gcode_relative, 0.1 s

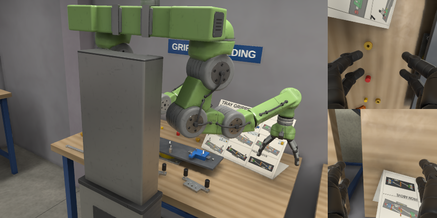R 427 -400 1009, 0 0 -100, -9 100 0, 126, tips 18 -74 147, 18 74 147, -18 74 147, -18 -74 147. L 611 76 979, 0 0 -100, -100 1 0, 68, tips 18 42 146, 18 -43 147, -18 -43 146, -18 42 146. Base. Camera -681 -517 1534, 80 50 -32, 54 -84 4

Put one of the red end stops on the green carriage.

T1 G91 G1 X-0.8 Y0.0 Z0.4
T2 G91 G1 X-0.8 Y0.0 Z0.5 A0.0 B0.0 C0.0 S68.4
